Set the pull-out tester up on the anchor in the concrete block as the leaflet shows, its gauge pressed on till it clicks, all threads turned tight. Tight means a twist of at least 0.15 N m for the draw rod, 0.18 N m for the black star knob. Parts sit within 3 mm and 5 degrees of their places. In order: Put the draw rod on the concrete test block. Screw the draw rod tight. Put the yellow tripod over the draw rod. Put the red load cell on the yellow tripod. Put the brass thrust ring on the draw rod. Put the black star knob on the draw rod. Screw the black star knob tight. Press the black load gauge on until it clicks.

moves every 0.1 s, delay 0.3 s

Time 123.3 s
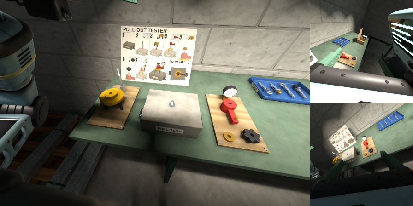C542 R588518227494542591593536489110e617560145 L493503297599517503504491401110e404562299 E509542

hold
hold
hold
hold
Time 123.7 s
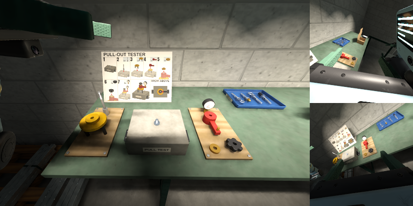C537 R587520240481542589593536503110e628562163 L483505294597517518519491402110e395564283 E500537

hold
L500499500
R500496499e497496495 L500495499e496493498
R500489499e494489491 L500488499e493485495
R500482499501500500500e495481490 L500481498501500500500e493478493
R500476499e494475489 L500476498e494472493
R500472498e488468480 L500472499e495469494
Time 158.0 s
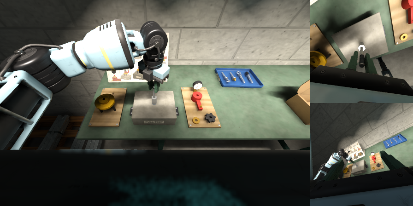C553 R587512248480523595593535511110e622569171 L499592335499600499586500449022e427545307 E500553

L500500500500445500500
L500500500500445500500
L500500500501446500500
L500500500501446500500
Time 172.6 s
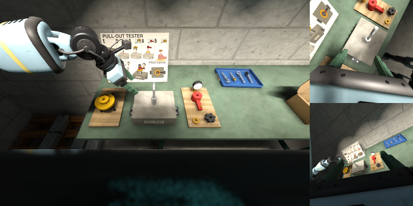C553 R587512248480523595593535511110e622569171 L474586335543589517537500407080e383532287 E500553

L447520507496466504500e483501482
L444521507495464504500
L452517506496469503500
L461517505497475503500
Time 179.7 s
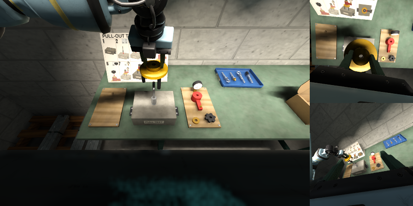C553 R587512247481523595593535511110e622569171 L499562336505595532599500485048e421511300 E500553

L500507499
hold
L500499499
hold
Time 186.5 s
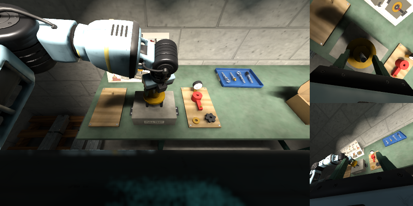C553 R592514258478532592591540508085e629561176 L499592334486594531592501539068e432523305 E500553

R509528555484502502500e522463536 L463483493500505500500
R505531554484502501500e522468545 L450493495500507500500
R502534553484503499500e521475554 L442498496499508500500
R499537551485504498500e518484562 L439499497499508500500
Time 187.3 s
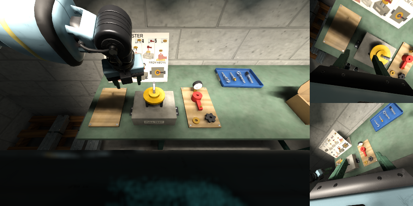C553 R599537303479569569589543484085e644537206 L471577327491595531597501525068e401517294 E500553

R487544540488504494500 L449500497500506500500e461511462
R484544538489505493500e485522562 L454500497499506501500
R482545537490505493500e481518557 L461500497499505501500
R479544535492504492500e477517553 L477500498500503500500
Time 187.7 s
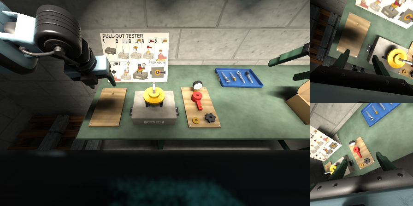C553 R596556322488583554590532471085e646542237 L448577326495595532599500515068e378523280 E500553

R476544533493504492500e473519550 L491501499
R472542532494505493500e468518548
R468542531495505493500
R464539529496505494500
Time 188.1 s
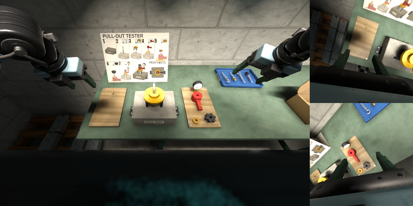C553 R588575338500591541591517462085e638551262 L432577324497595532600500507068e367527266 E500553

R462536526498505495500
R469532519499504496500
R478530512
R490528506500501499500
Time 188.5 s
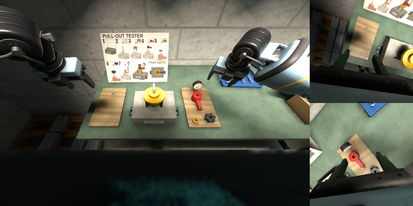C553 R574593352512594532589504454085e622559282 L431577325497595532600501507068e367527266 E500553

R498527502
R500525500
R500521499
R500514500
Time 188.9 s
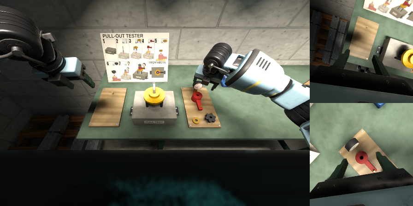C553 R564609358518594530587500450085e611567290 L431577325497595532600501507068e367527266 E500553

R500507500
hold
R500501500
hold
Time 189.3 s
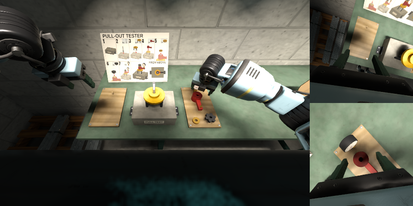C553 R564616358518594530587500450085e611569289 L431577325497595532600501507068e367527266 E500553

hold
hold
R498507500500500501487
R496514499
R496519499500500501500
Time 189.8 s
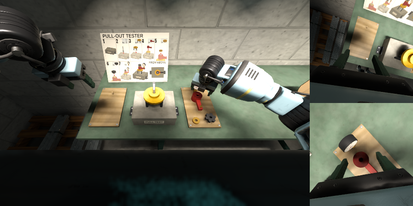C553 R564617358518594530587500450085e611569289 L431577325497595532600501507068e367527266 E500553

R497520500501500501500
R499518499
R499513500
R500507500
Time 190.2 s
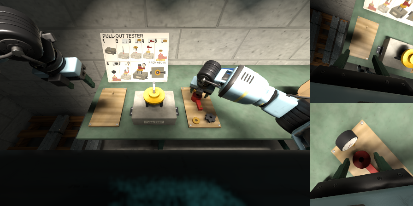C553 R562624358516594531587501450072e610573288 L431577325497595532600501507068e367527266 E500553

R500503500
hold
R500500500500500500460
R500500500500500500460
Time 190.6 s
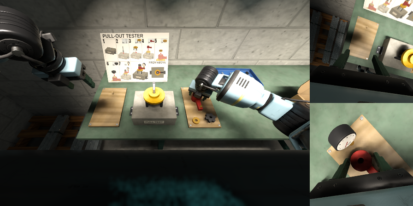C553 R562628358516594531587502450072e610575287 L431577325497595532600501507068e367527266 E500553

R500500500500500500460
R500500500500500500460
R500500500500500500490
R500500500500500500490
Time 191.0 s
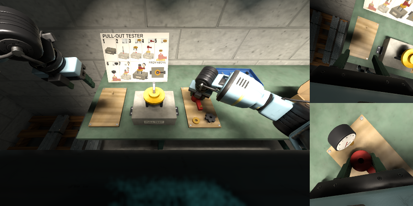C553 R562628358516594531587502450054e610575287 L431577325497595532600501507068e367527266 E500553

R500500500500500500490
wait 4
R500490500
R499480500500499500500
R496468500500497500500
R492462497500494500500
R482461495500488500500e502482506
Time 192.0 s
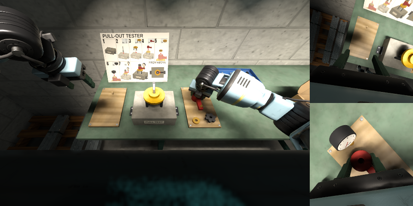C553 R562626357516594531587502450054e610574287 L431577325497595532600501507068e367527266 E500553

R473466492500481500500e499484507
R464465489500475500500e495485508
R459461488500471500500
R456458487500468500500
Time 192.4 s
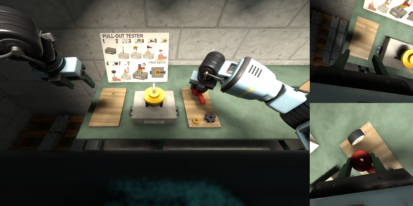C553 R556610356511594533593502464054e611568289 L431577325497595532600501507068e367527266 E500553

R456459487500468500500
R456458487500468500500
R456458487500469500500
R459461487500471500500
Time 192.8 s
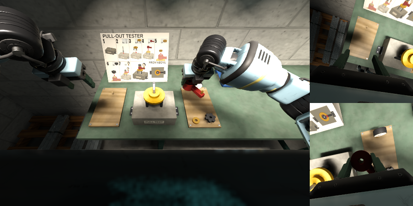C553 R536591349493593535599502514054e606559295 L431577325497595532600501507068e367527266 E500553

R462465488501473500500
R462473488501474500500
R460481487500475500500
R459492487500476500500
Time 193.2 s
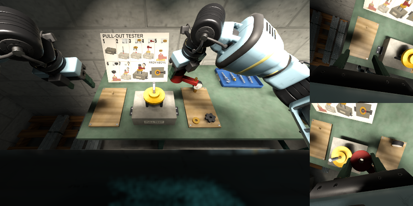C553 R520576344480593530585501552054e599553300 L431577325497595532600501507068e367527266 E500553

R459499487501477500500
R473506491500486500500
R489508496500494500500
R498506499
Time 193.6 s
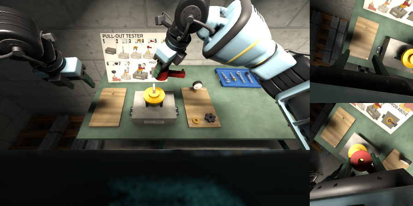C553 R502570338470593521559500581054e588549305 L431577325497595532600501507068e367527266 E500553

R500503500
hold
hold
hold
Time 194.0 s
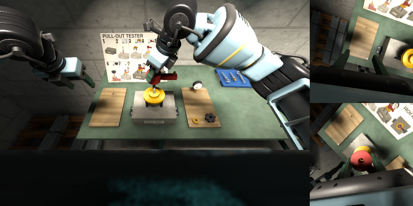C553 R497572336468593518551500586054e583550306 L431577325497595532600501507068e367527266 E500553

R501499500
hold
hold
hold
R500500499
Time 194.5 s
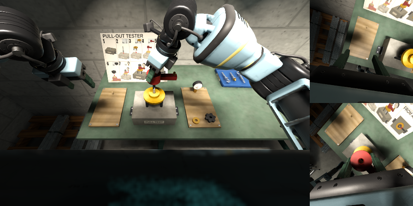C553 R497573336469593519551500586054e583551306 L431577325497595532600501507068e367527266 E500553

R500502499
R501504499499500500500
R501505499
R501506499
R500508499
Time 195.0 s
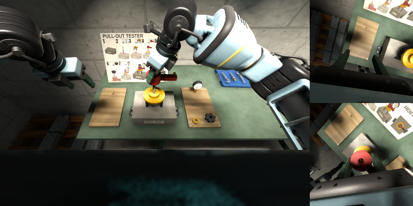C553 R497574336469593518551500586054e583551306 L431577325497595532600501507068e367527266 E500553

R500511499
R500514500
R500518500
R500522500
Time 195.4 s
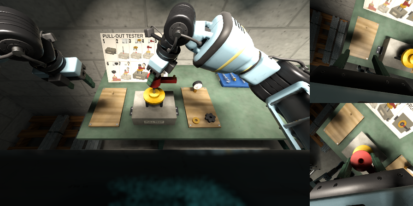C553 R497577336468593518551501586054e584553306 L431577325497595532600501507068e367527266 E500553

R500520500
R500516500
R501511499
R501508499
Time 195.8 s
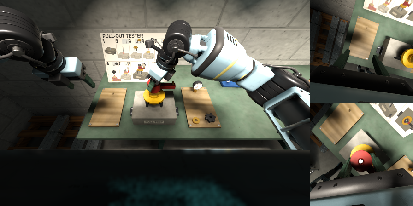C553 R497586336468593518552501586054e585557305 L431577325497595532600501507068e367527266 E500553

R500504500
hold
hold
R500501500500499500518
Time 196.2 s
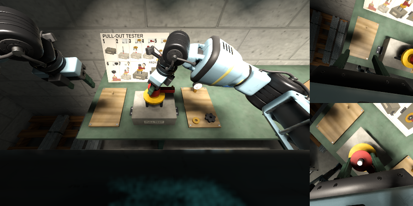C553 R497591336468593518552501586054e586561304 L431577325497595532600501507068e367527266 E500553

hold
hold
hold
hold
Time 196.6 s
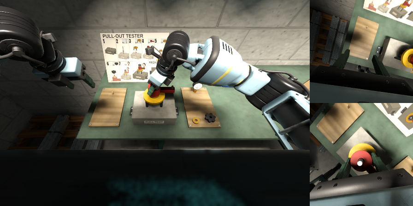C553 R497591336468593517551501586067e586561304 L431577325497595532600501507068e367527266 E500553

hold
R500492500
R500483500500501500493
R501472500
R505467499500502499500
R520473494499508499500
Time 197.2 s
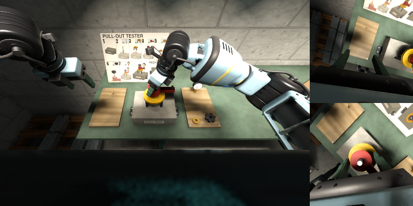C553 R497590336468593517551501586072e586560304 L431577325497595532600501507068e367527266 E500553

R535486489499514500500
R540501488500515500500
R538513489500516500500
R536524490499517500500
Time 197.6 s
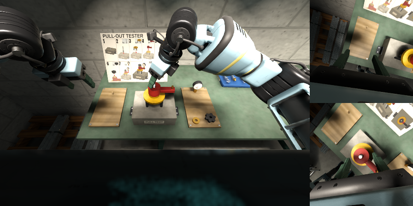C553 R503577334471594520558501581065e592553303 L431577325497595532600500507068e367527266 E500553

R537532489499519499500
R540537488499521499500
R543540487499522500500
R545541486499522500500
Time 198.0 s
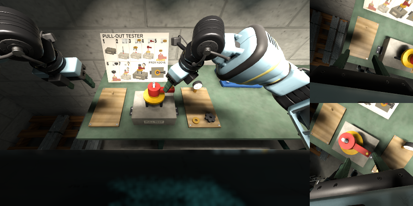C553 R518582330475594525575502566065e602557298 L431577325497595532600501507068e367527266 E500553

R543539487499522499500
R540537488499521499500e526508471
R534533489499517500500
R525528492500512500500
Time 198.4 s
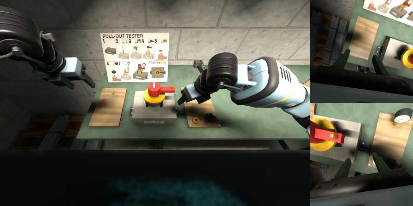C553 R539602324487594531594502534065e620567282 L431577325497595532600501507068e367527266 E500553

R516524495500508499500
R507520498
R502516500
R500509500500500500500
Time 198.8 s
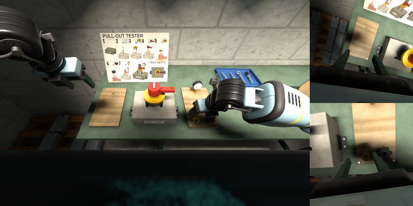C553 R552614320494594533599502512065e627569274 L431577325497595532600501507068e367527266 E500553

R500503500
hold
hold
hold
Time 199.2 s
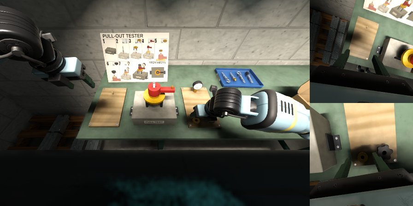C553 R554621320496595532600502509065e627571271 L431577325497595532600501507068e367527266 E500553

R500508500499500500489
R500516500
R501520499499500499500
R501520499
R500515500
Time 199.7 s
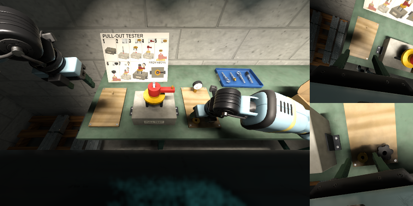C553 R554623320495595532600502509058e627572271 L431577325497595532600501507068e367527266 E500553

R500508500
hold
hold
R500500500500500500460
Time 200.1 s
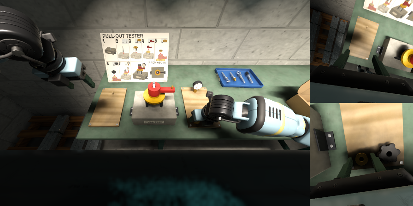C553 R554631320496595531600501509054e626575270 L431577325497595532600501507068e367527266 E500553

R500500500500500500460
R500500500500500500460
R500500500500500500490
R500500500500500500490
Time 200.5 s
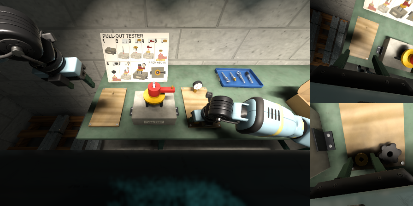C553 R554631320496595531600501509038e626575270 L431577325497595532600501507068e367527266 E500553

R500500500500500500490
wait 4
R500491500
R499480500
R497468501
R493461503499499500500e498484512
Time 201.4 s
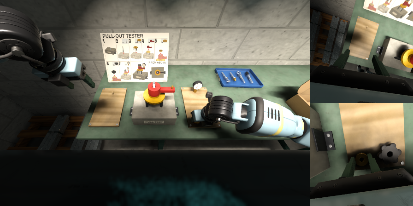C553 R554630320496595531600501509037e626575270 L431577325497595532600501507068e367527266 E500553

R486460505499496500500e493484518
R479462507500494500500e487488522
R473459508500493500500e481488528
R468452510500492500500e475483532
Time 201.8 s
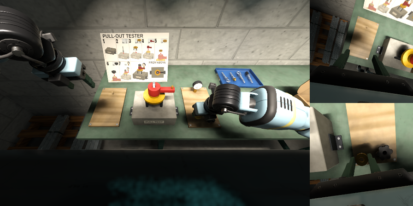C553 R552616321496595531599501511037e626571274 L431577325497595532600501507068e367527266 E500553

R466450510500491500500
R466450511500490500500
R466454511500491500500
R464456511501491501500e470466525
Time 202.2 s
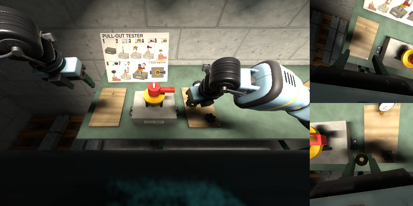C553 R539597324492595530597501522037e618564285 L431577325497595532600501507068e367527266 E500553

R460466512501491501500e468467522
R455476514500491500500e461478520
R451487515500491500500
R451496515501492500500
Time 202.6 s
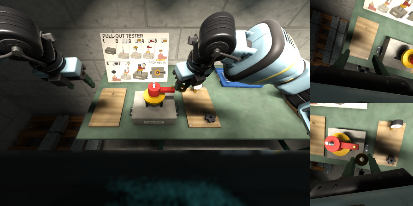C553 R524577328488595529593501536037e604552298 L431577324497595532600501507068e367527266 E500553

R461502512501494501500
R474504508501496501500
R487507505
R496509502500499500500
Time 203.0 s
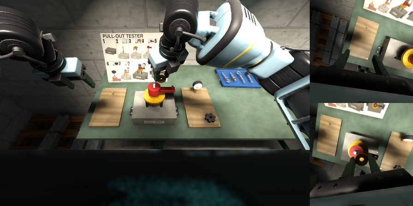C553 R503573334485595527588501548037e585546306 L431577325497595532600501507068e367527266 E500553

R500506500
R501503500
hold
hold
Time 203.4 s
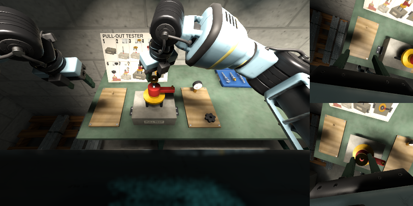C553 R497576336483595527586501551037e579547307 L431577325497595532600501507068e367527266 E500553

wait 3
R500501500
R499502499
R499504499
R500506499
R500507500
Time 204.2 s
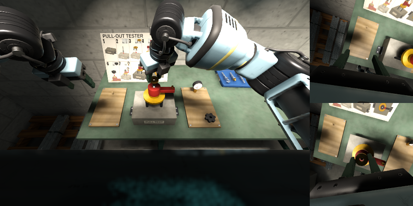C553 R498576336483595527586501550037e579547307 L431577325497595532600501507068e367527266 E500553

R500507500
R500506500
R500506500
R500507500
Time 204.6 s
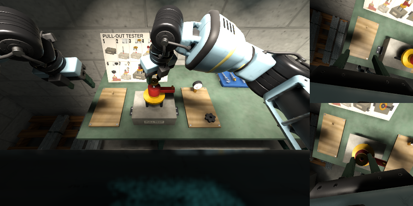C553 R497579336483595527586501550037e579549307 L431577325497595532600501507068e367527266 E500553

R501508500
R501506500
R500505500
hold
